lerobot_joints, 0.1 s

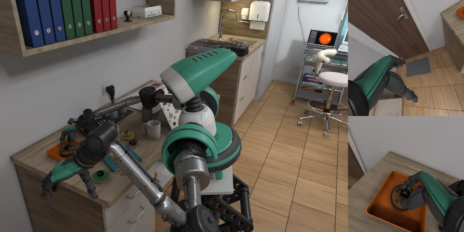R joints 93 28 -100 54 -111 38 -112, 756 -171 47, 12 34 -93, 94 -34 0, 25, tips 16 27 124, 23 65 124, 5 68 125, -10 40 63, -21 39 57. L joints -48 75 105 113 95 -98 8, 354 480 373, 0 0 -100, -100 0 0, 96, tips 15 12 123, 21 -106 124, 4 -106 125, -13 -107 122, -28 -104 102. Torso joints 189. Base. Camera 12 1020 914, 12 -88 -46, -99 -15 3
{"right_j1.pos": 93.1, "right_j2.pos": 27.7, "right_j3.pos": -99.9, "right_j4.pos": 54.2, "right_j5.pos": -111.4, "right_j6.pos": 37.6, "right_j7.pos": -112.0, "right_grip.pos": 26, "right_thumb_x.pos": 16.0, "right_thumb_y.pos": 27.1, "right_thumb_z.pos": 123.6, "right_index_x.pos": 23.2, "right_index_y.pos": 65.3, "right_index_z.pos": 124.3, "right_middle_x.pos": 5.5, "right_middle_y.pos": 68.1, "right_middle_z.pos": 125.0, "right_ring_x.pos": -9.8, "right_ring_y.pos": 40.1, "right_ring_z.pos": 62.9, "right_little_x.pos": -20.7, "right_little_y.pos": 39.3, "right_little_z.pos": 57.0, "left_j1.pos": -48.1, "left_j2.pos": 74.7, "left_j3.pos": 105.4, "left_j4.pos": 112.6, "left_j5.pos": 95.2, "left_j6.pos": -98.0, "left_j7.pos": 7.9, "left_grip.pos": 100, "left_thumb_x.pos": 15.0, "left_thumb_y.pos": 12.0, "left_thumb_z.pos": 123.1, "left_index_x.pos": 21.1, "left_index_y.pos": -105.7, "left_index_z.pos": 124.2, "left_middle_x.pos": 4.0, "left_middle_y.pos": -106.2, "left_middle_z.pos": 125.3, "left_ring_x.pos": -12.6, "left_ring_y.pos": -106.9, "left_ring_z.pos": 121.5, "left_little_x.pos": -28.2, "left_little_y.pos": -104.4, "left_little_z.pos": 102.2, "t1.pos": 189.3, "forward.pos": 0.0, "left.pos": 0.0, "turn_left.pos": 0.0}

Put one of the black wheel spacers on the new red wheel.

{"right_j1.pos": 93.1, "right_j2.pos": 27.7, "right_j3.pos": -99.9, "right_j4.pos": 54.2, "right_j5.pos": -111.4, "right_j6.pos": 37.6, "right_j7.pos": -112.0, "right_grip.pos": 11, "right_thumb_x.pos": 15.0, "right_thumb_y.pos": 33.6, "right_thumb_z.pos": 122.5, "right_index_x.pos": 22.9, "right_index_y.pos": 62.6, "right_index_z.pos": 123.9, "right_middle_x.pos": 6.5, "right_middle_y.pos": 61.1, "right_middle_z.pos": 123.0, "right_ring_x.pos": -9.8, "right_ring_y.pos": 40.1, "right_ring_z.pos": 60.7, "right_little_x.pos": -20.3, "right_little_y.pos": 39.4, "right_little_z.pos": 54.8, "left_j1.pos": -48.1, "left_j2.pos": 74.7, "left_j3.pos": 105.4, "left_j4.pos": 112.6, "left_j5.pos": 95.2, "left_j6.pos": -98.0, "left_j7.pos": 7.9, "left_grip.pos": 100, "left_thumb_x.pos": 15.0, "left_thumb_y.pos": 12.0, "left_thumb_z.pos": 123.1, "left_index_x.pos": 21.1, "left_index_y.pos": -105.7, "left_index_z.pos": 124.2, "left_middle_x.pos": 4.0, "left_middle_y.pos": -106.2, "left_middle_z.pos": 125.3, "left_ring_x.pos": -12.6, "left_ring_y.pos": -106.9, "left_ring_z.pos": 121.5, "left_little_x.pos": -28.2, "left_little_y.pos": -104.4, "left_little_z.pos": 102.2, "t1.pos": 189.3, "forward.pos": 0.1, "left.pos": 0.0, "turn_left.pos": 0.0}
